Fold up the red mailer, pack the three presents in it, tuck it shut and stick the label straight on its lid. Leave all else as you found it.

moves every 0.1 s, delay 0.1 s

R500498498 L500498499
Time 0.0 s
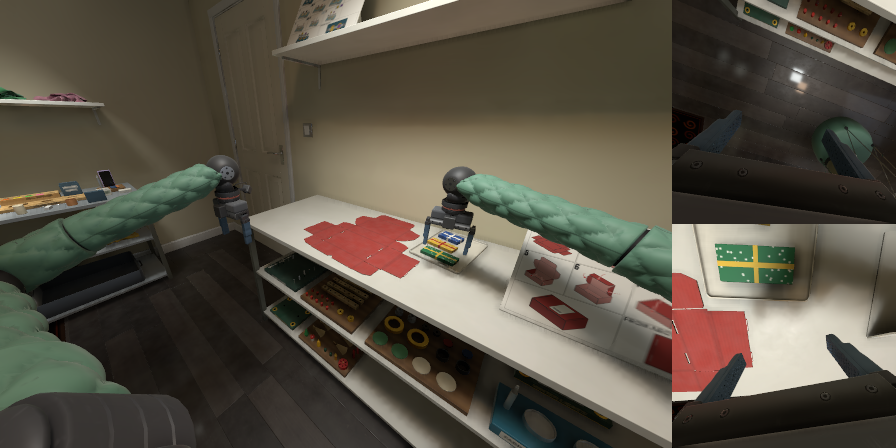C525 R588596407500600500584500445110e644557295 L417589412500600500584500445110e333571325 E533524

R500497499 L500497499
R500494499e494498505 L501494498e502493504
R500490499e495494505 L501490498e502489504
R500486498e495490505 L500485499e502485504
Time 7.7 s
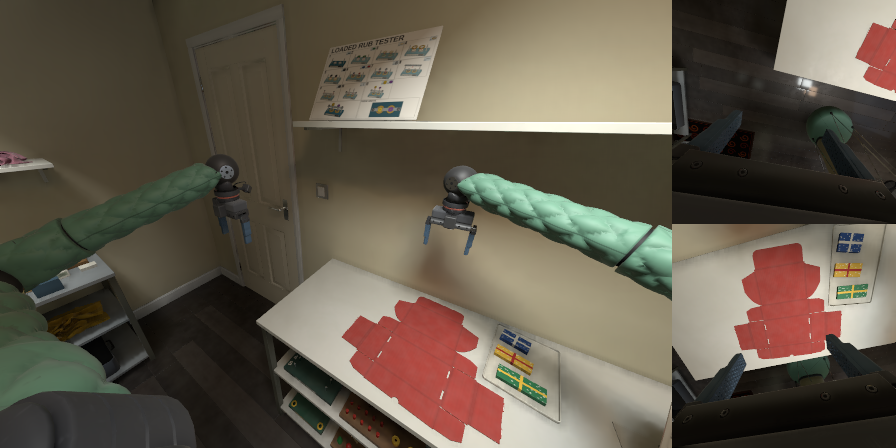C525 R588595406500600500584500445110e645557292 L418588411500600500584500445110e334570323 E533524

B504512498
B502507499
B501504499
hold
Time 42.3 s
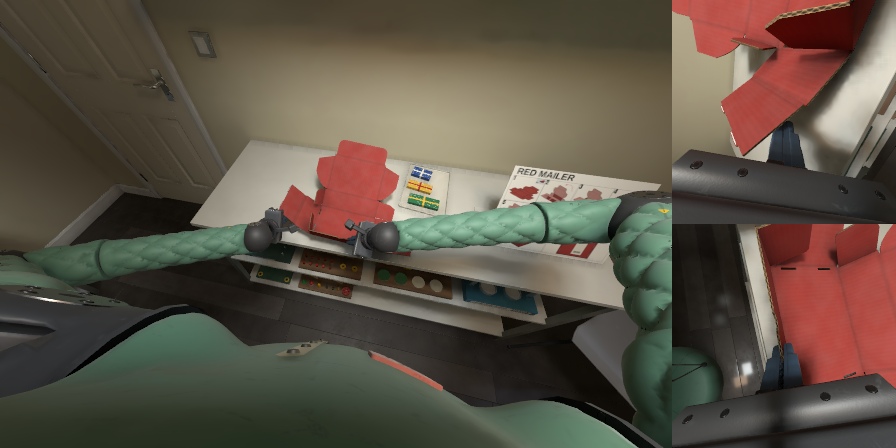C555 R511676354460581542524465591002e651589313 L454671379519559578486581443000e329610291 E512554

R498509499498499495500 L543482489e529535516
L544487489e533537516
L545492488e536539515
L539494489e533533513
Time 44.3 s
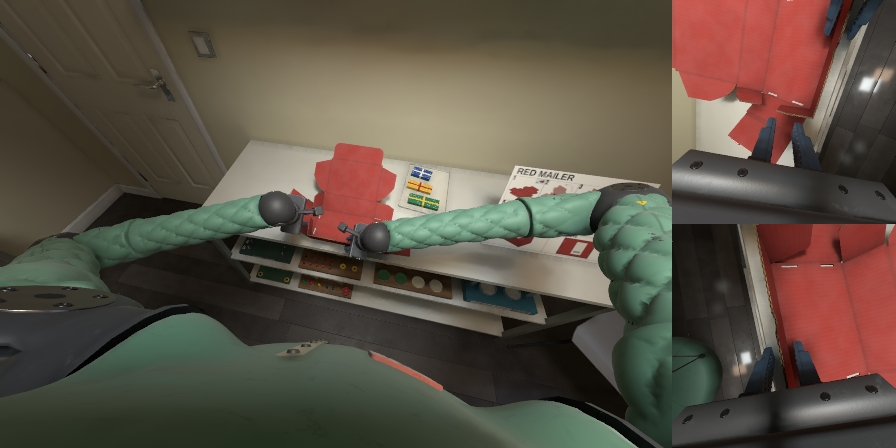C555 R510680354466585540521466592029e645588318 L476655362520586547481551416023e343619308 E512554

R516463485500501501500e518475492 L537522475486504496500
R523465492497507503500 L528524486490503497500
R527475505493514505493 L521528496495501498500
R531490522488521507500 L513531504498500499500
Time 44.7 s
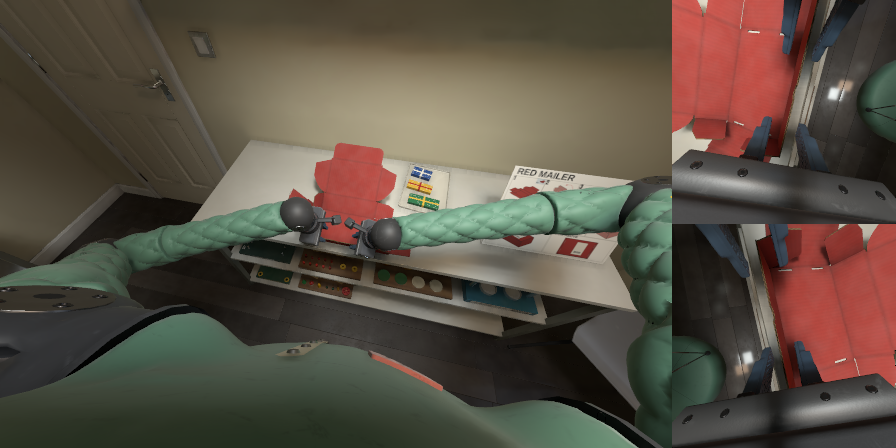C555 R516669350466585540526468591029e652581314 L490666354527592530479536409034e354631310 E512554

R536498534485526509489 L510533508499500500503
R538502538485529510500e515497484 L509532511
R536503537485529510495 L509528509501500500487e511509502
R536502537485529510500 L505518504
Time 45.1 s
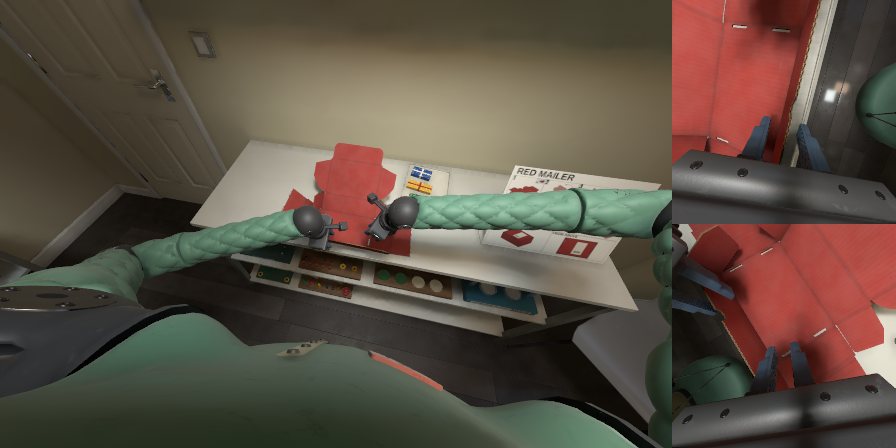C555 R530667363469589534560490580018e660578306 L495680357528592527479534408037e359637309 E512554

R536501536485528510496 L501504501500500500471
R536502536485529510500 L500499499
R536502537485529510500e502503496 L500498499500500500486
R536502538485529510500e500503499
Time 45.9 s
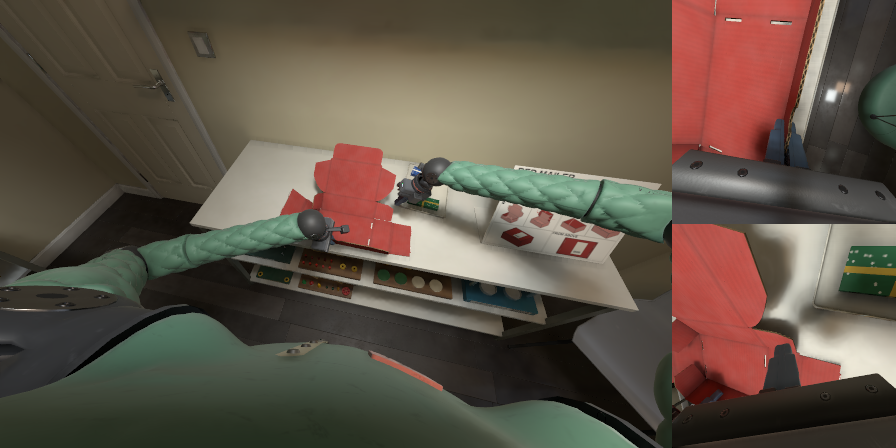C555 R561670396464591519593537499000e665580299 L496685359527592528479534408003e360638309 E512554

R507498507497506502500
R499498499500501500500
R499499498
hold
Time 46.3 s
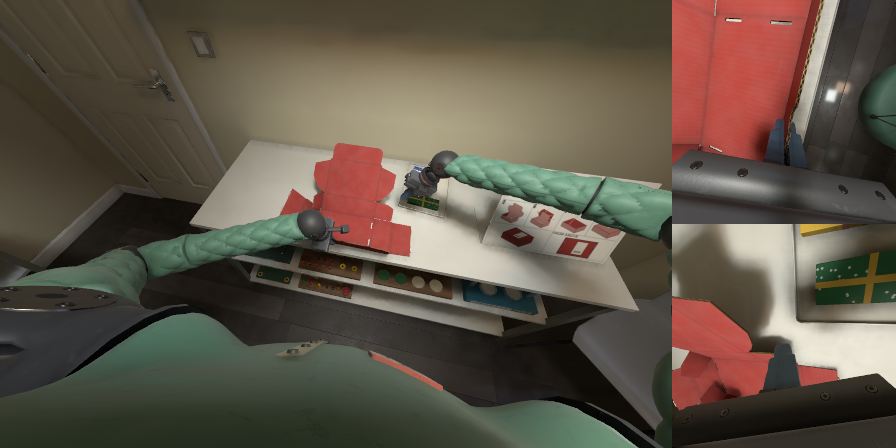C555 R566670401462591517590541482000e664581299 L496684358527592528479534408003e359637309 E512554

hold
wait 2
L499499500
hold
hold
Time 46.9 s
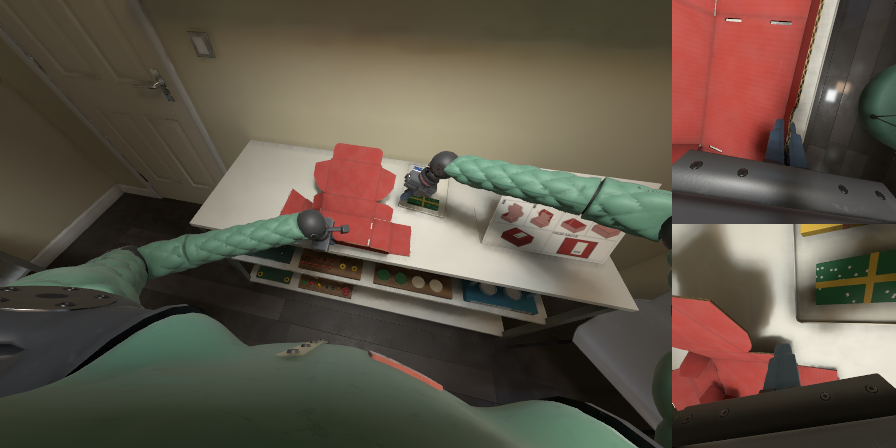C555 R566670401463591518590540482000e664581299 L496684359527592528478534408003e359637309 E512554

hold
R500515500500500501500
R499531500500500502500
R496538499500500503500
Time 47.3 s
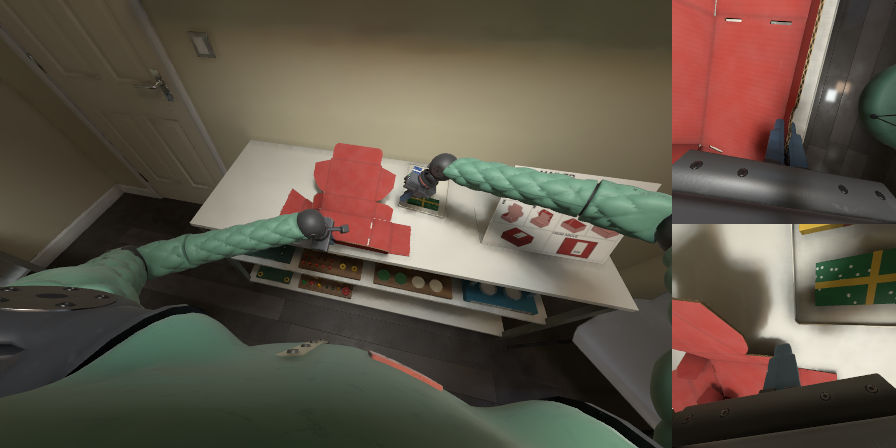C555 R566675402462591517589541483000e664582299 L496684359527592528478534408003e360637310 E512554

R492532501501500503500e487521506 L500499499
R480521502501500503500
R468507501501500503500
R471493490500500500500
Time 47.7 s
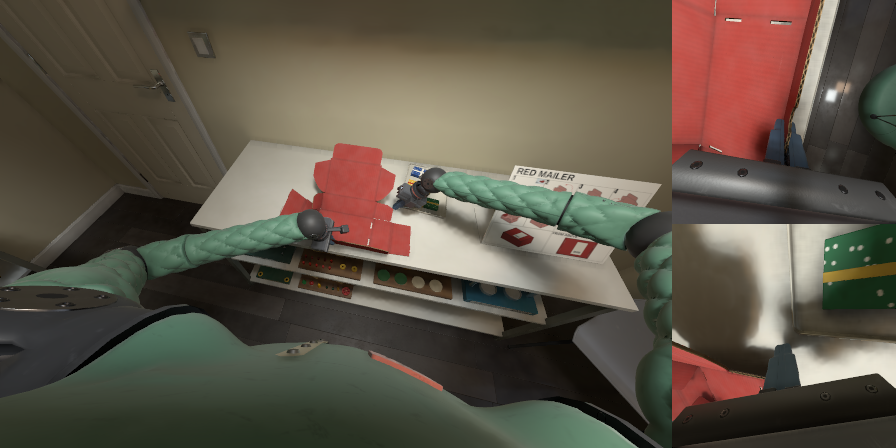C555 R559687402457589518587545483000e659591301 L496685359527592528479534408003e359637309 E512554

R480481479500501497500
R485476474500501496500e503487503
R483479474499500497500e500488506
R479483483499500496500
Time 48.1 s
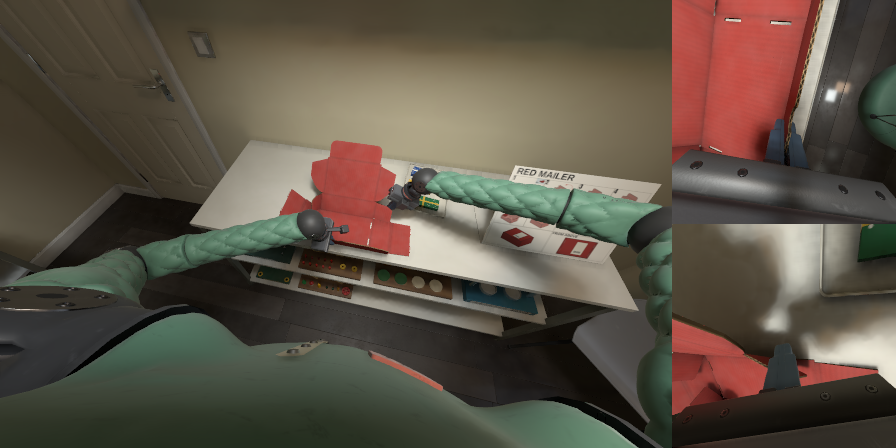C555 R551680394461590518589542482000e659588302 L496685359527592528479534408003e359637309 E512554

R474491493498500495500
R469497501498500495500
R467502506499501495500
R468506511e468508528
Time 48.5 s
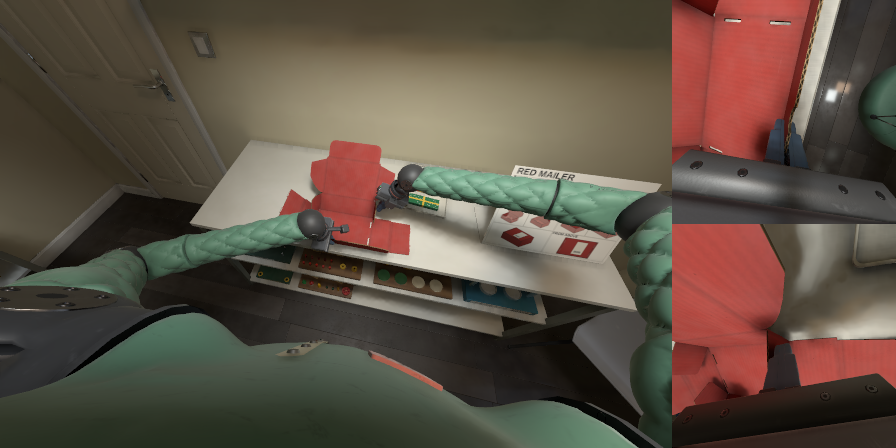C555 R540677392467593516591536481000e655586309 L496685359527592528479534408003e360638309 E512554

R474506511e473508522
R500495500e496499504
R526484486500498500500
R533481476504492497500
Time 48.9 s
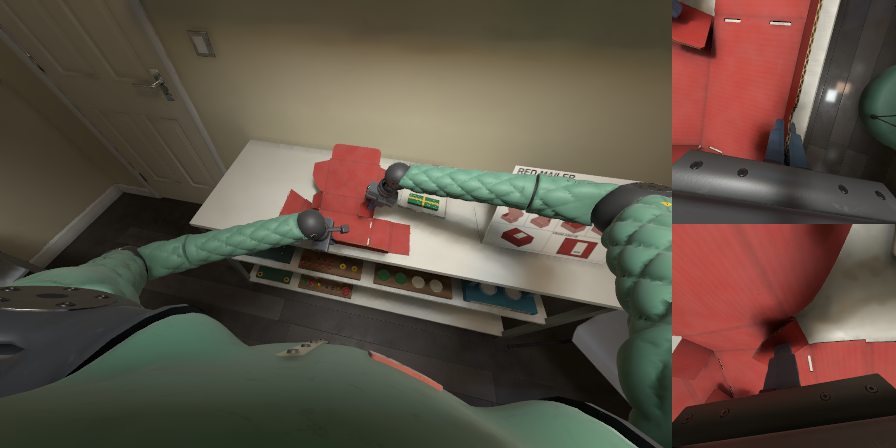C555 R535677394469594516592534481000e648587315 L496685358527592528479534408003e360638308 E512554

R525484470508483494500
R512488465512473490500
R504491462515465487500e512482493
R500492462517462486500e510481495
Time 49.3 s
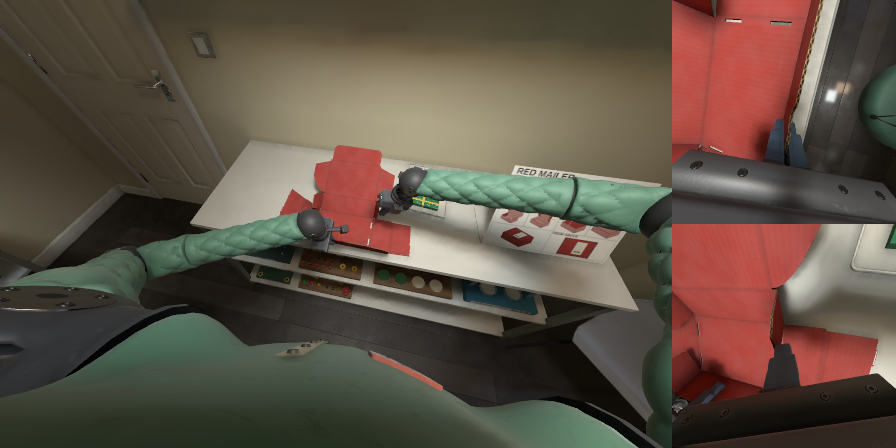C555 R543671381474594521596523515000e658580307 L496685359528592528479534408003e359637309 E512554

R499492462517461486500e508482496
R500491460518460486500e509482494
R499491460518462486500e508485494
R499492460517462486500e508485494
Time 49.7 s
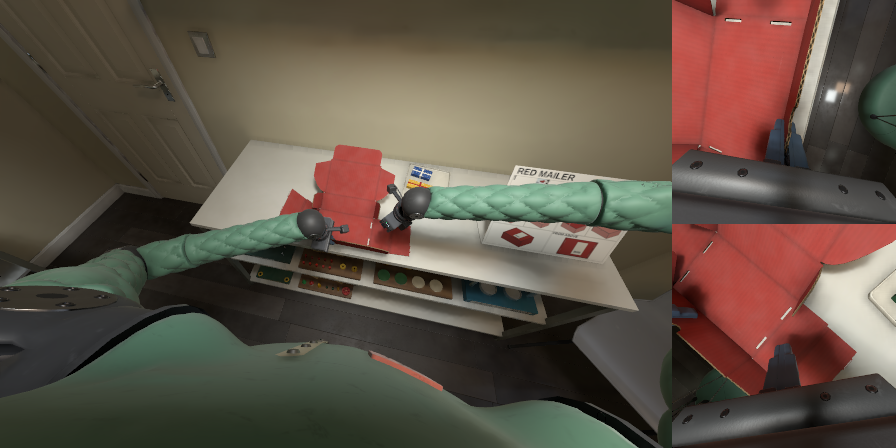C555 R543668364478592533572493569000e664572303 L496685359528592528479534408003e360637309 E512554

R499493461516463486500e506486495
R496498460513470489500e505494495
R494505459509479493500e504504494
R494514460505489496500e501517494
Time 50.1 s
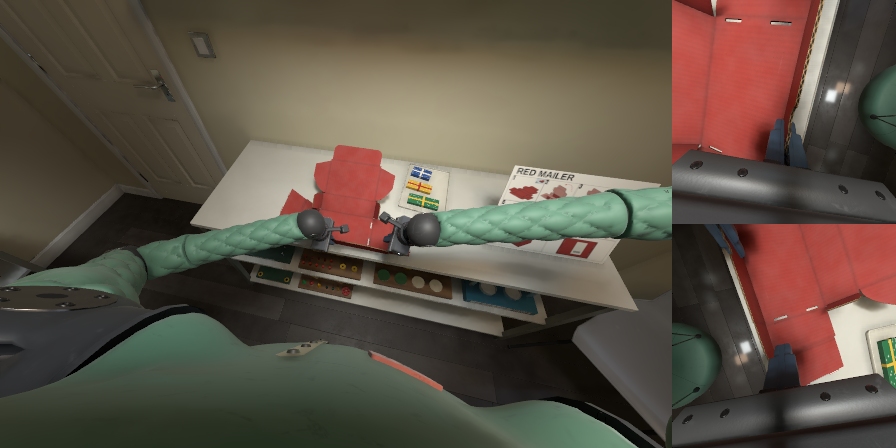C555 R542666348476588541528465590000e667567300 L496685359528592528479534408003e359637310 E512554

R494522466e498523497
R495533485
R498536507
R501521522
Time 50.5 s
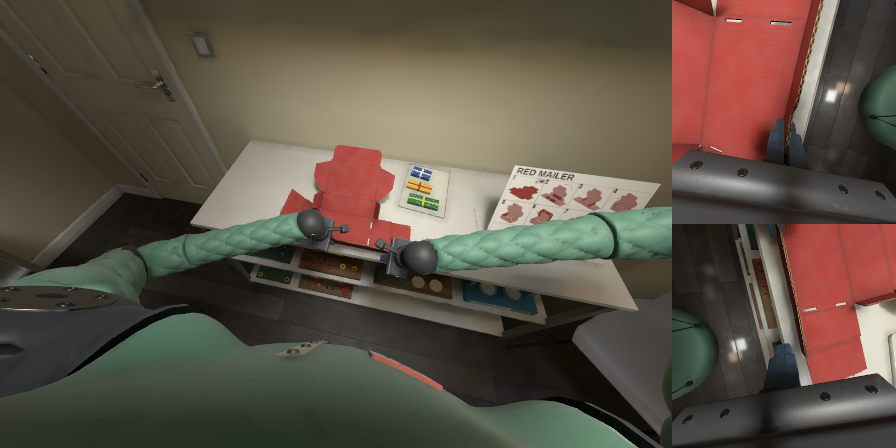C555 R540678338476587543522462590000e666576299 L496685359528592528479534408003e359637310 E512554

R502499530
R501488533e492481516
R497488530e490482518
R488491524e486491520
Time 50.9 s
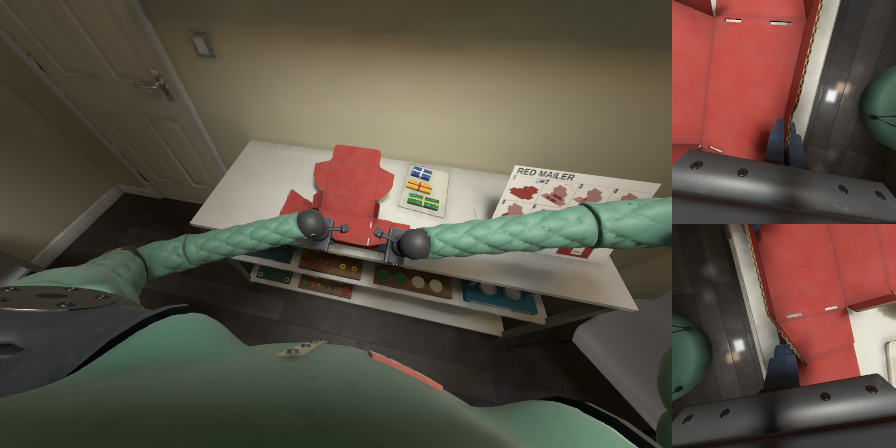C555 R540679350475587542522463590000e664575302 L496685359527592528480534408003e359637309 E512554

R479495516e480500523
R472498509e476505525
R467499506
R466501500
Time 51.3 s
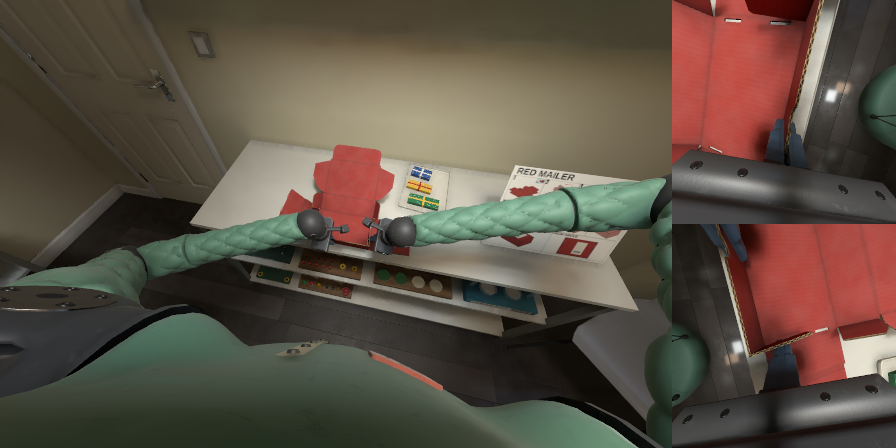C555 R531678357476587542522463590000e656574311 L496685359527592528479534408003e360637309 E512554

R472501496
R500497495
R530491498e522485483
R545488499e531476475
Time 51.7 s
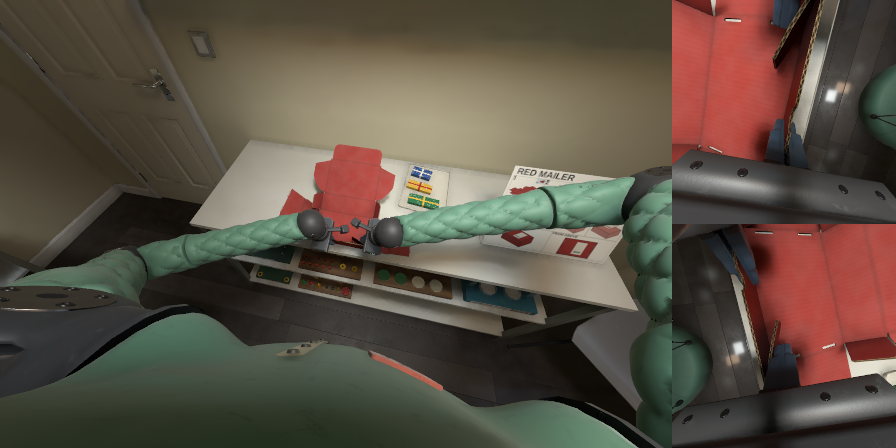C555 R526677356476587542522462590000e651577316 L496685359528592528479534408003e360637309 E512554

R543488499
R525492500
R508497499
hold
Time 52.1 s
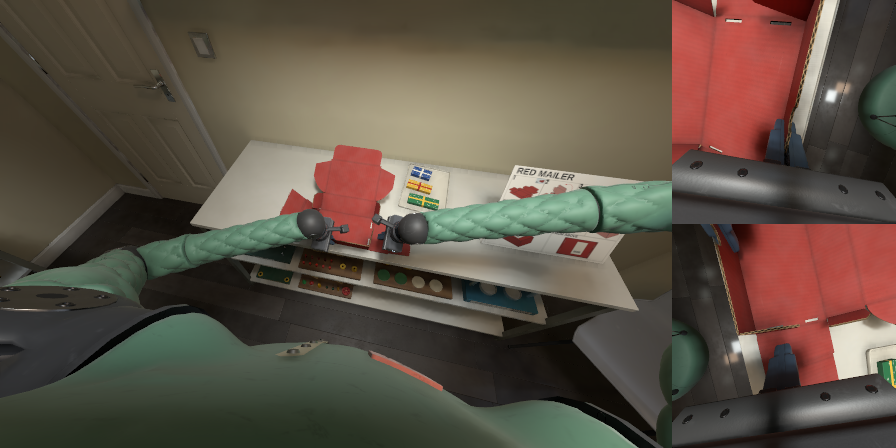C555 R539674357475587543522462590000e661569307 L496684359528592528479534408003e359637310 E512554

hold
hold
hold
R512491487505504491500 L500496499500500497500
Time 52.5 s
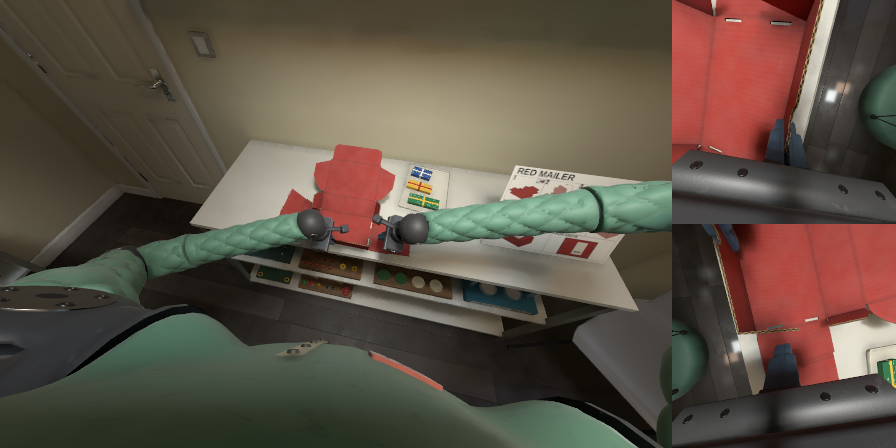C555 R540674357476587542522462590000e662569306 L496685359528592528479534408003e360637309 E512554

R522482475509508483500 L499493499499500494500
R525478470511510480500e496500505 L498492499498500493500
R525480471512510480500e492502509 L497493499498500493500
R525493476513508483500e495510505 L497494500499500492500
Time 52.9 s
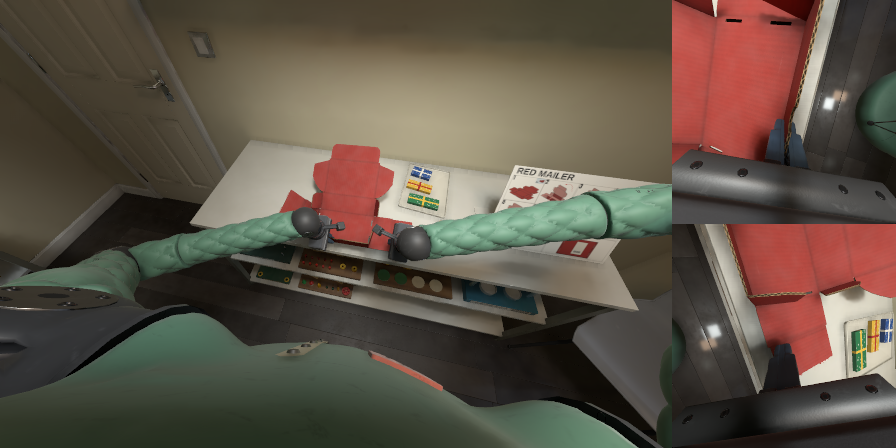C555 R548667347501584555521446582000e662569306 L495682359535590526481534408003e356636308 E512554

R524509482513505488500e498519498 L498494500499500492500
R523523486513502492500e501525492 L499493500498500493500
R522529492513501495500 L499493499498500494500
R516527505511501497500e505533482 L500495499499500496500
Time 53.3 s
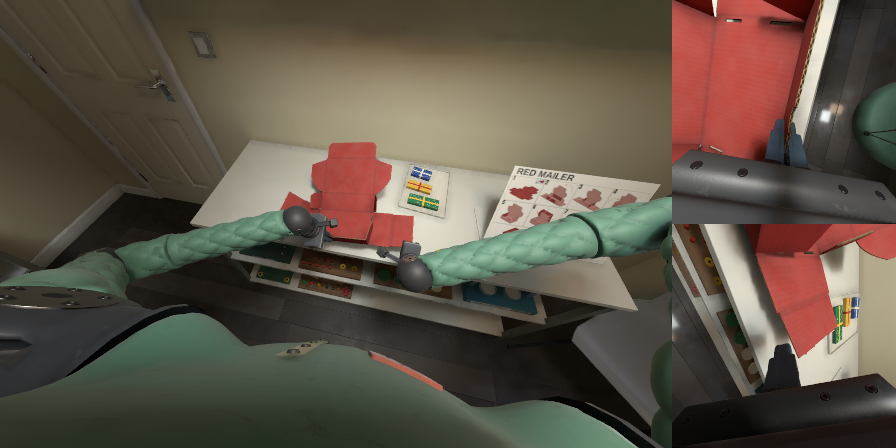C555 R558673341517570569516429569000e661577305 L495680359545586524485533407003e352632305 E512554

R509523518508500498500e507536477
R508522525507500499500e505532479
R506516525507500499500
R498493519 L501502499501500503500
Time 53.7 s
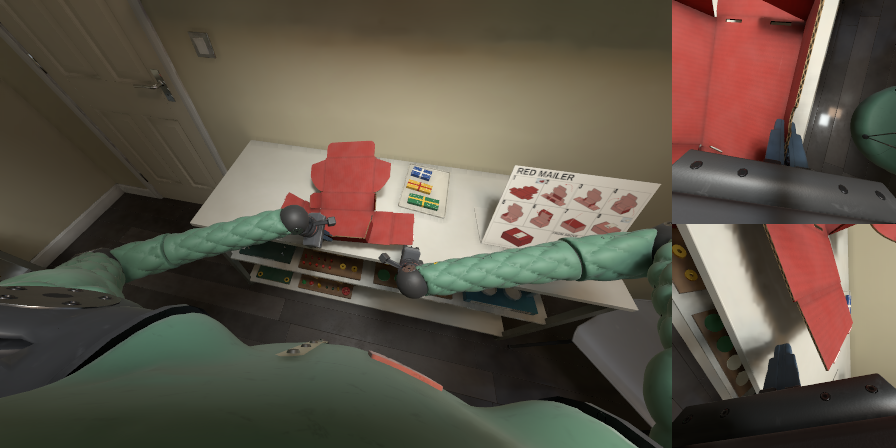C555 R563683349519561577514421559000e663591297 L494679360546585523485533407003e350631305 E512554

R487470512 L502506499502500507500
R478461508e490488518 L503507499502500509500
R471465506e485491524 L503507498502500510500
R465470508501500500500e477497529 L503507497502500510500
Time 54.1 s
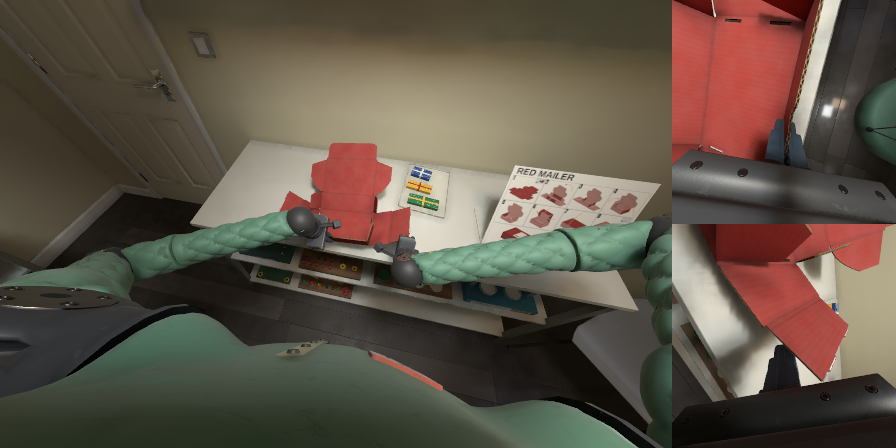C555 R556672354519559578514419557000e661590300 L495682360538589526483534408003e354634306 E512554

R461476509e471502531 L503507498502501509500
R458482510e468506531 L502504498501501506500
R456487509e464509531
R455492509e461511530
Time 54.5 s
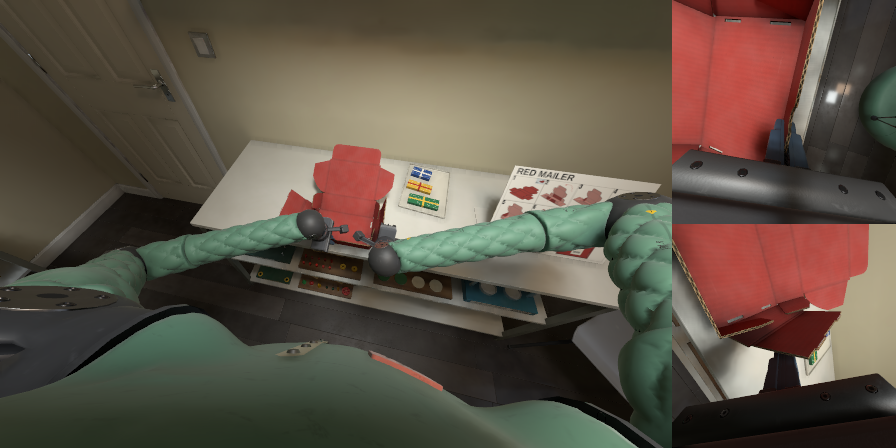C555 R539664358519559579514419557000e649590313 L496685359528592528479534408003e359637309 E512554

R462494508e467509523
R496496500e496499503
R529496491500499501500e528488482
R539491485496499502500
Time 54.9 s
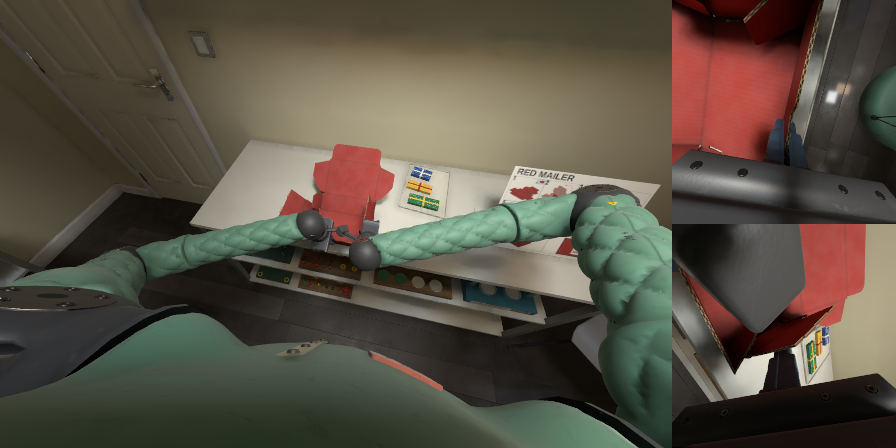C555 R532662359520559578514419557000e639593321 L496685358528592528479534408003e360637308 E512554

R530483483490500502500
R513471482483500504500e523472488
R500463481479500505500e517468495
R496474487486500503500
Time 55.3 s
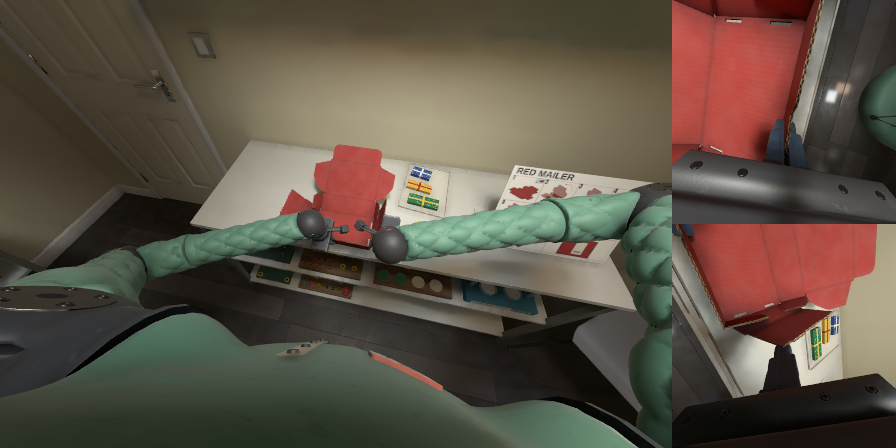C555 R541653353516573567517432571000e652583312 L496684359528592528479534408003e359637310 E512554

hold
hold
R501499499
hold
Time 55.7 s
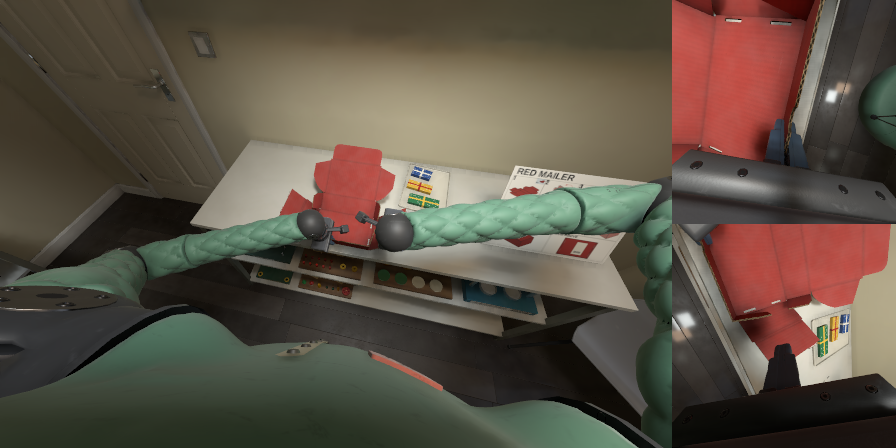C555 R541649351515579560518438576000e655579312 L496685359528592528479534408003e360637309 E512554

hold
hold
L501499498
hold
R500499499
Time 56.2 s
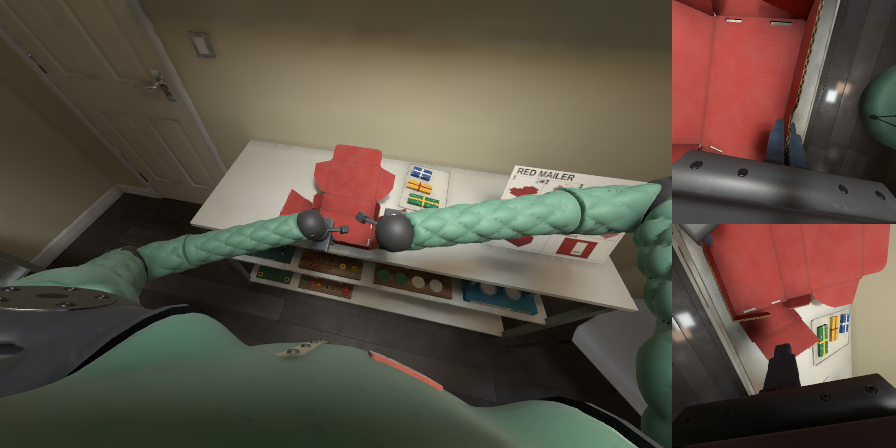C555 R541649351515578560518438576000e655579312 L496685359528592528479534408003e360638309 E512554

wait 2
R502499520493500502534 L500498500495500501500
R504498541486500504540 L500498501491501502500
R506498550484501504540e500479506 L500499503489501503500
R506498548484501504540 L499500502488500503500
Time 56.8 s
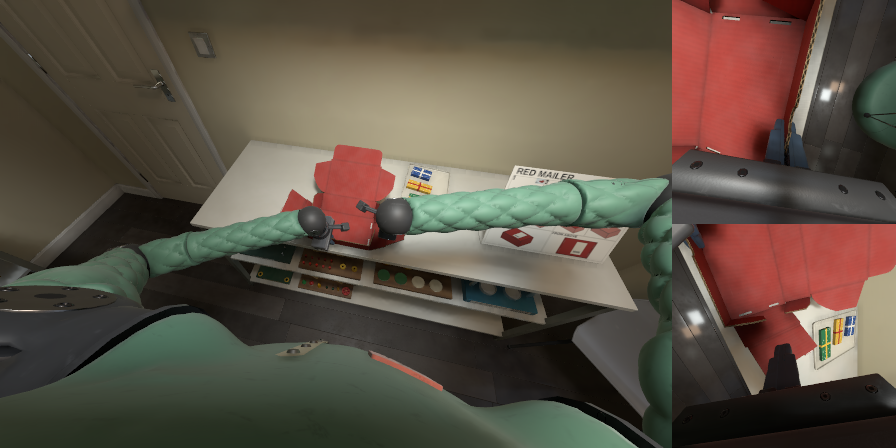C555 R541649360513585552520447582003e655575313 L496685359526594522478528407003e361637312 E512554

R504498547484500504540 L498498502488500503500
R503502542484500505540 L498498501489500503500
R499515529480500505540 L499498501489500502500
R495529515478500506527 L500498501490500502500
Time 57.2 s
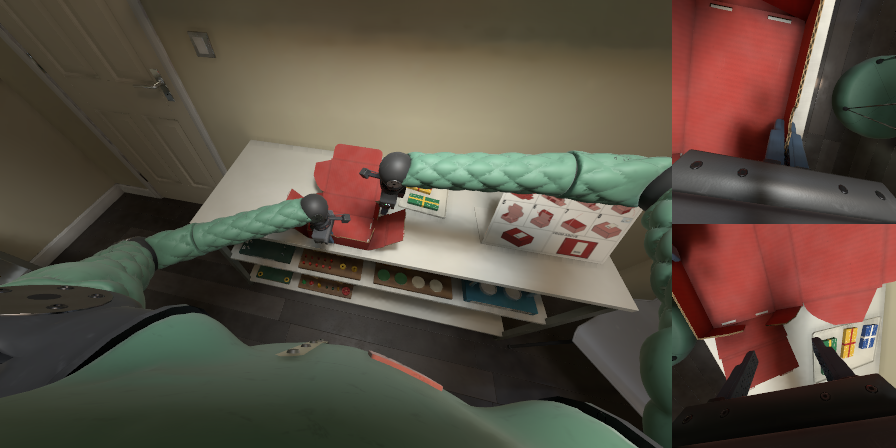C555 R543649380508595529523470592083e652570316 L495685360523597505476510403003e364636316 E512554

R493537504481500505500e481522512 L500498500493500502500
R495539498487500504500e484523508
R496536495493500502500e487522505
R498528494
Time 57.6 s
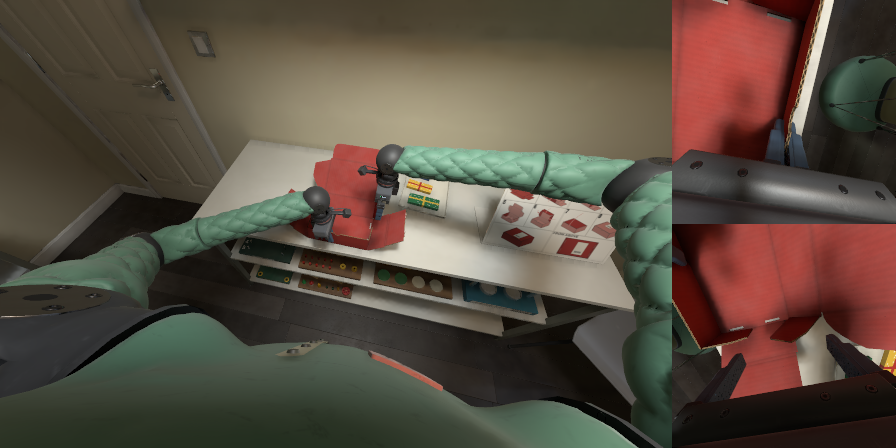C555 R540664383501600502524498597110e645577320 L495684360520598495476500403003e366636318 E512554

R496515490
R495501486
R495496483
R494497481500500500496
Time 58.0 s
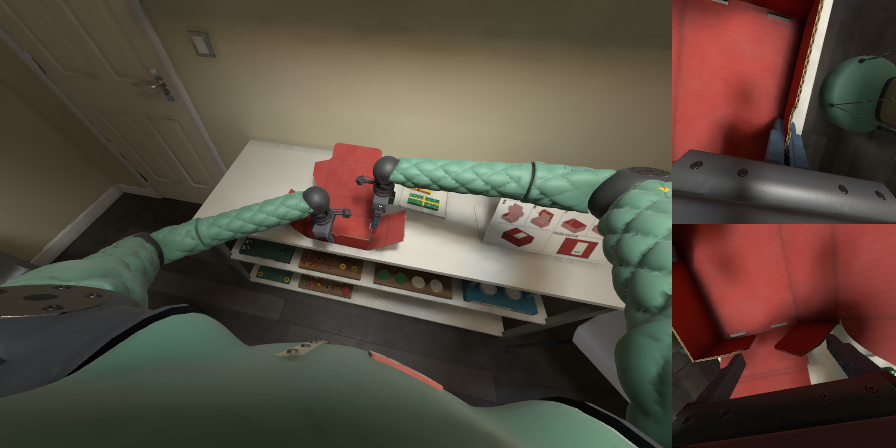C555 R539671380500600500524500597110e644581320 L495684360520598495476500403003e366636318 E512554

R494499482
R494502482499500500476
R495506483
R495507485
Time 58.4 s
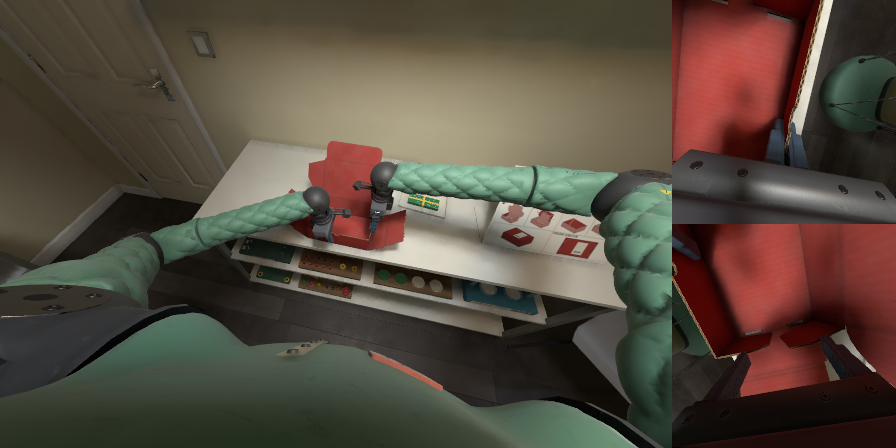C555 R536671373501600501525499597086e645583319 L495684360520598495476500403003e366636319 E512554

R497506491
R499504495e497502502
hold
hold
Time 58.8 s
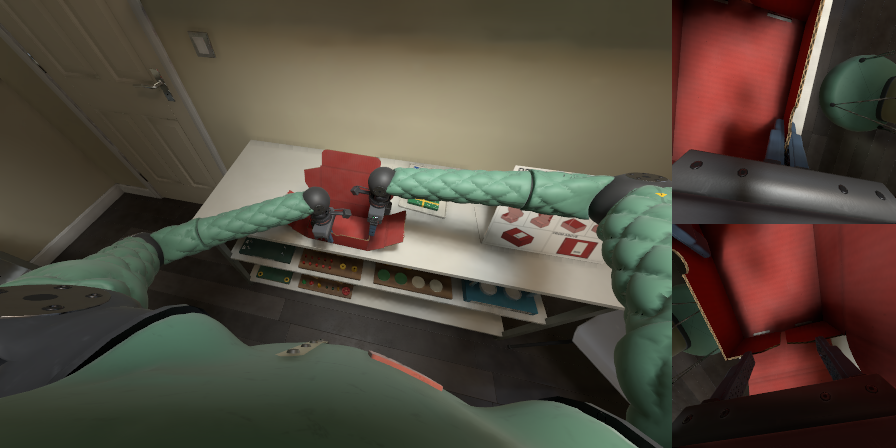C555 R534672370501600501525499597083e645583319 L495684360520598495476500403003e366636319 E512554

L501498499500500500514
hold
hold
hold
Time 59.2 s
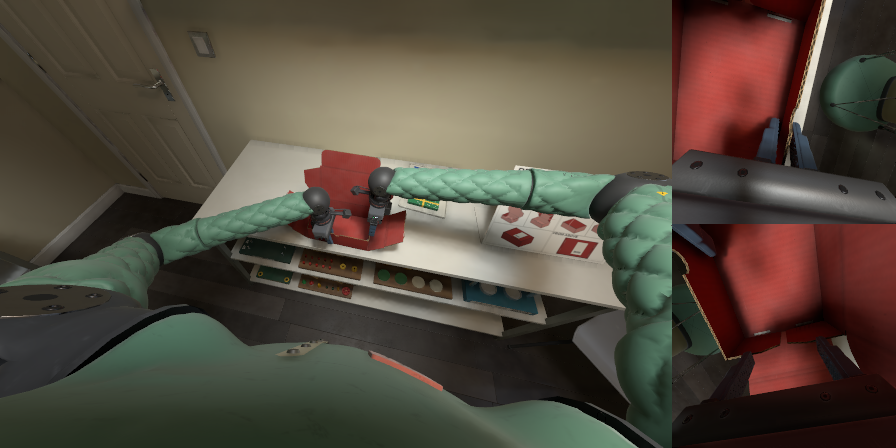C555 R534672370500600500525500597084e645583319 L495684360520598496476501403017e366636319 E512554

L501499499500499500517
hold
L500498499500500500500
hold
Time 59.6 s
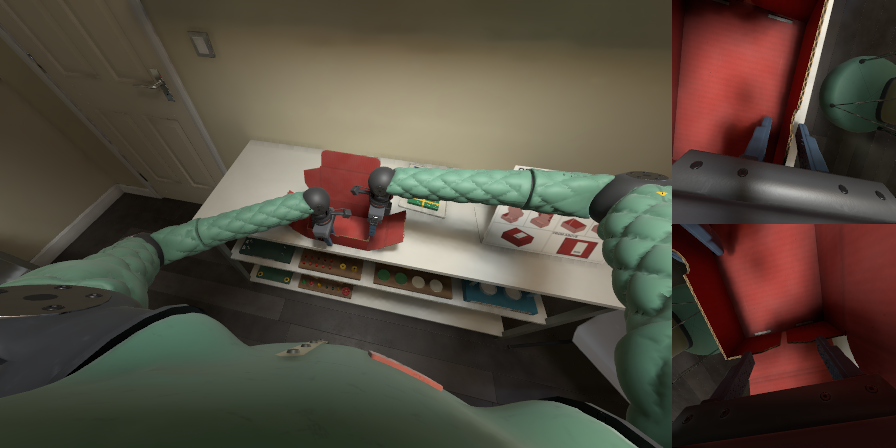C555 R534672370500600500525500597084e645583319 L495684360520598495477500403034e366636319 E512554

L500495499
L500478499500501500500
L498459500500501500503
L495451500
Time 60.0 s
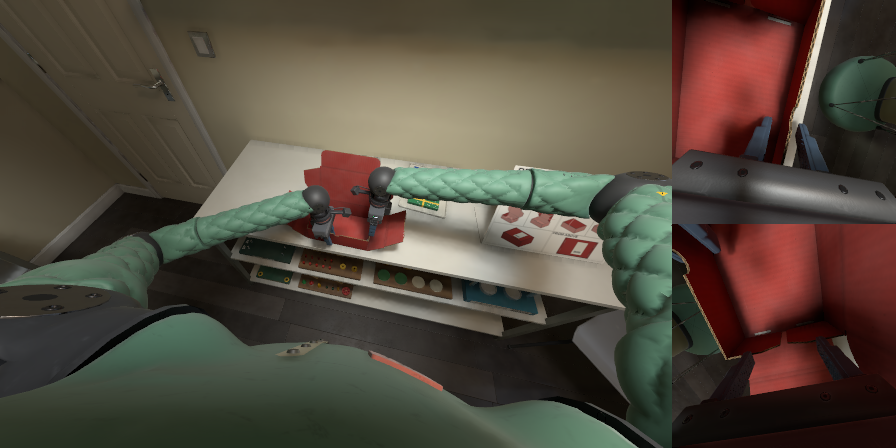C555 R534672370500600500525500597084e645583319 L495681360520598495476500403034e366635319 E512554

L491455498498498499500
L481470498494488494497
L470485497491477489494
L462493497489472487500
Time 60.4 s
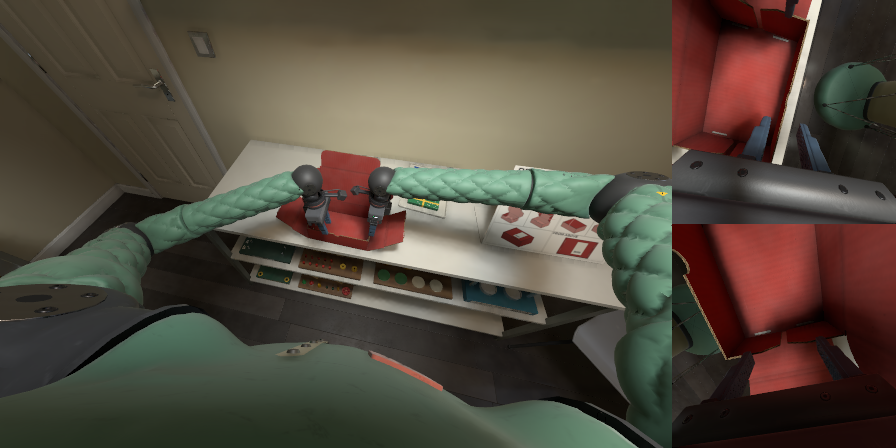C555 R534672370500600500525500597084e644583319 L490663360524597493483498402034e359628320 E512554

L459494497488470486500
L460495498488470486500
L461496499489471487495
L461496500489471487500
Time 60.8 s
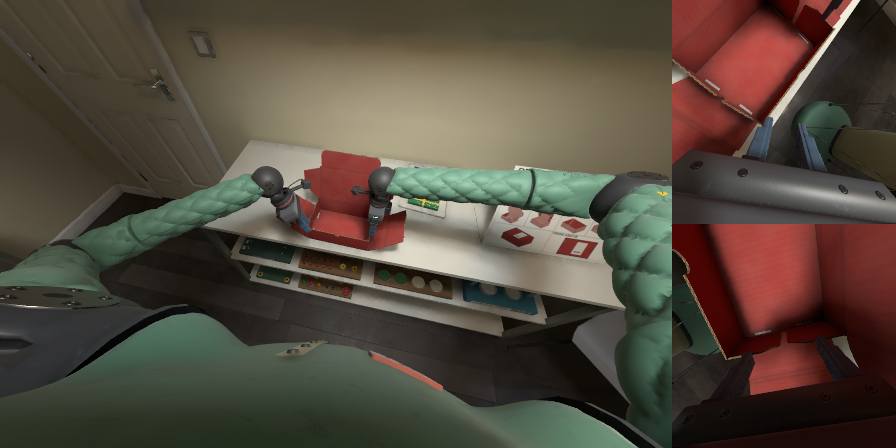C555 R535672370500600500525500597084e645583320 L474661360546588493523480405031e339619301 E512554

L461496500489471486500
L463500502489472486500
L467506504489473486497
L471515507490473485500
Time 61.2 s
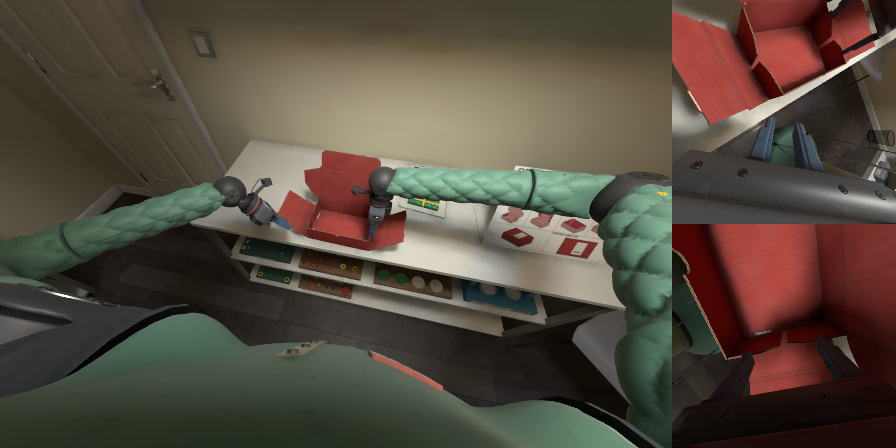C555 R535672370500600499525500597084e646583320 L457660361564577503554458427026e322600284 E512554

L475521509492475485500
L478526510492475484500
L480528511493476485500e502521474
L480529512493476485500e506533469
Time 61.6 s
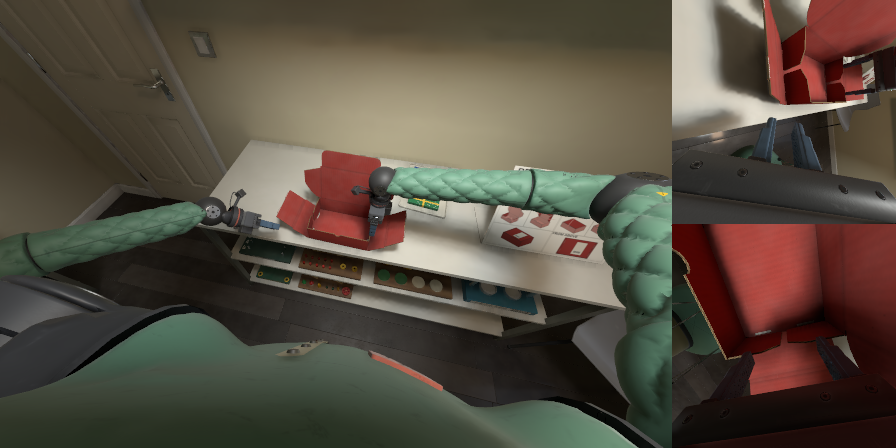C555 R535672370500600499525501597084e646583320 L445669365576562520564435458023e316591274 E512554

L481527511493477485500
L488517506495485491500
hold
L501498500
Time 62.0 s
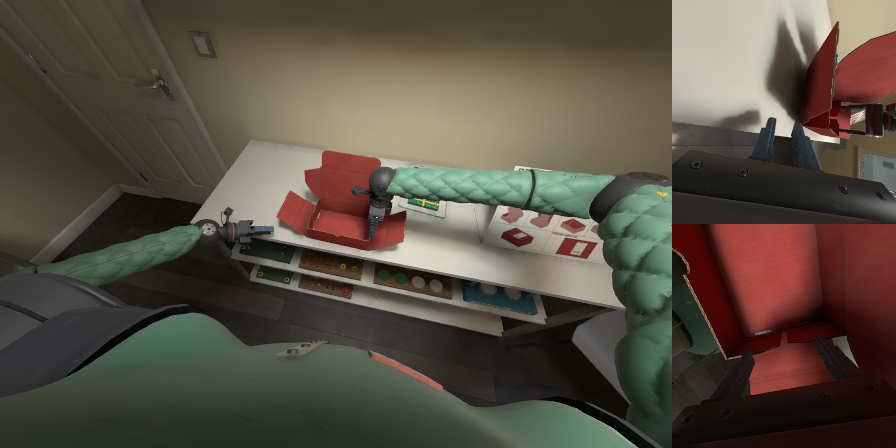C555 R535672370500600499525501597085e646583320 L438680369578550538559420485023e318602262 E512554

hold
hold
hold
L509495518e513528504
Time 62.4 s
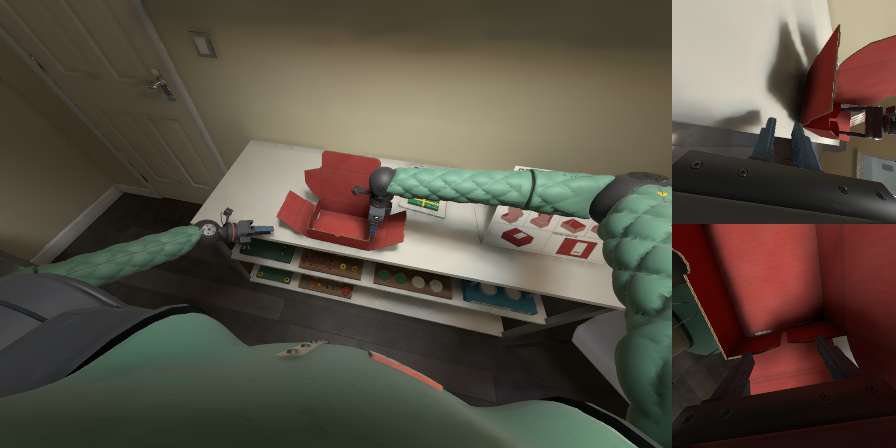C555 R535673370500600499525501597084e646583320 L438680370578550539559421485023e318602262 E512554

L518490535501499499515e525549508
L526482529500499498500e522540511
L529475510498500496539
L535475497496503491500
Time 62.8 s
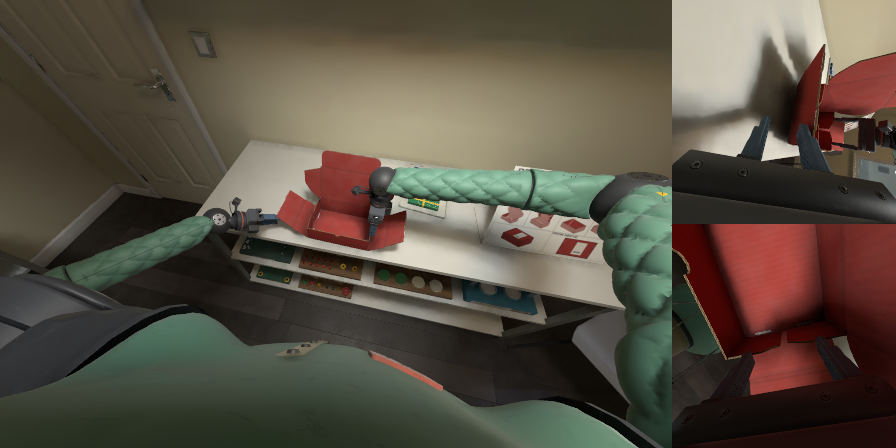C555 R535673370500600499525501597084e646584320 L446675380578548539557419485047e324615264 E512554

L540481492494506488518
L542488493492510489500
L543493495491514493503
L541496496491516499500
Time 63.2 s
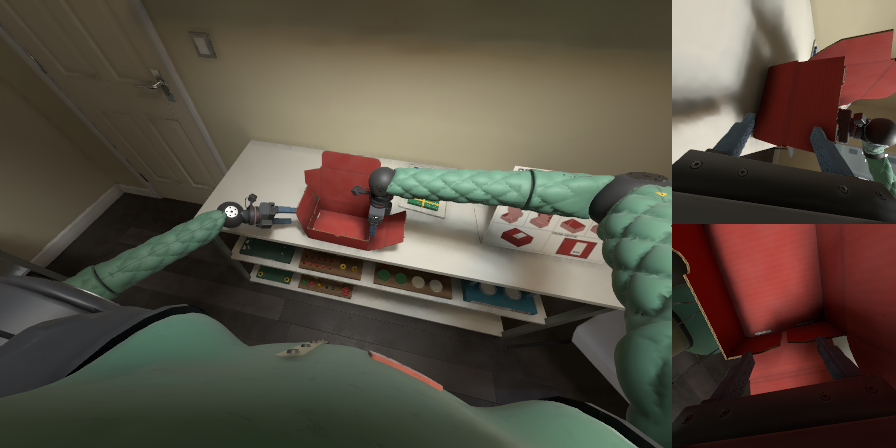C555 R535673370500600499525501597084e645584320 L463669378589539525543410489079e332626268 E512554

L537498497492517504500
L528500498494515508500
L523501498495513512491
L515503499498510518500
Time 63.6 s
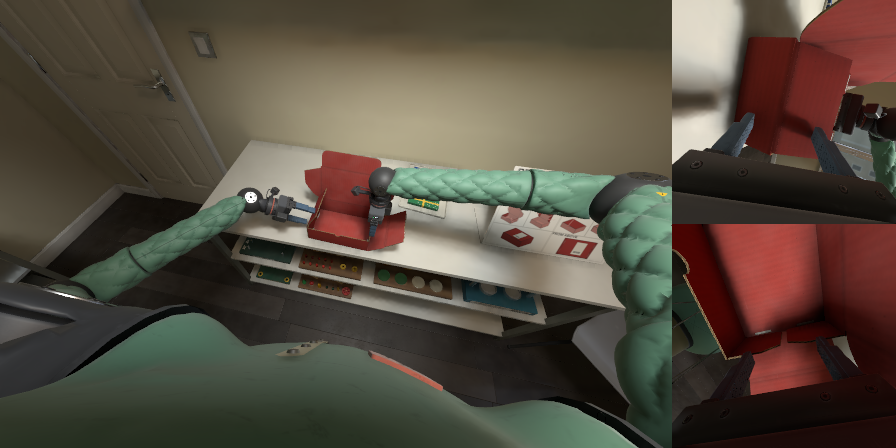C555 R535673370500600499525501597084e645583320 L477669377589546500546412489079e341632283 E512554

L509505499500508522484
L505507500501506524500
L504509500501505524494
L503509500502503524500
